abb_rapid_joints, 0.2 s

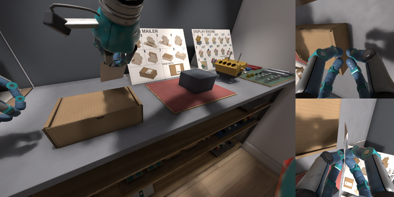R joints 82 49 -77 136 44 -99 150, 434 -148 183, 69 -6 -72, 47 -71 51, 0, tips 0 -5 124, 9 0 120, 0 9 120, -6 0 124. L joints 58 36 -46 93 87 -84 -6, 457 75 108, -12 -47 -87, -45 81 -38, 12, tips 0 13 123, 13 0 123, 0 -12 123, -13 0 123. Torso joints 431. Base. Head -35 31. Camera 150 -52 246, 69 -49 -52, -58 -81 0
T_ROB_R: MoveAbsJ [82.2,48.8,-77.4,136.0,44.2,-98.7,149.7], vmax, fine, tool0;
T_ROB_R: g_MoveTo 0.2;
T_ROB_R: Set_thumb [0.0,-4.8,123.9];
T_ROB_R: Set_index [9.3,0.0,119.8];
T_ROB_R: Set_middle [0.0,8.8,120.0];
T_ROB_R: Set_ring [-6.5,0.0,124.3];
T_ROB_L: MoveAbsJ [57.6,35.6,-45.9,93.0,86.8,-84.2,-6.3], vmax, fine, tool0;
T_ROB_L: g_MoveTo 11.8;
T_ROB_L: Set_thumb [0.0,12.8,123.3];
T_ROB_L: Set_index [12.9,0.0,123.3];
T_ROB_L: Set_middle [0.0,-12.4,122.8];
T_ROB_L: Set_ring [-12.9,0.0,123.2];
Set_torso [431.4];
Set_base [0.0,0.0,0.0];
Set_head [-35.5,31.5];

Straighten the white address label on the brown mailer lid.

T_ROB_R: MoveAbsJ [83.2,37.2,-80.5,130.4,39.7,-107.5,158.9], vmax, fine, tool0;
T_ROB_R: g_MoveTo 0.0;
T_ROB_R: Set_thumb [0.0,5.2,118.0];
T_ROB_R: Set_index [6.0,0.0,118.0];
T_ROB_R: Set_middle [0.0,6.5,118.0];
T_ROB_R: Set_ring [7.6,0.0,116.3];
T_ROB_L: MoveAbsJ [63.7,31.0,-49.4,88.1,84.8,-87.3,-11.3], vmax, fine, tool0;
T_ROB_L: Set_thumb [0.0,12.8,123.0];
T_ROB_L: Set_index [13.1,0.0,122.8];
T_ROB_L: Set_middle [0.0,-13.0,123.0];
T_ROB_L: Set_ring [-12.5,0.0,123.1];
Set_head [-35.3,31.5];
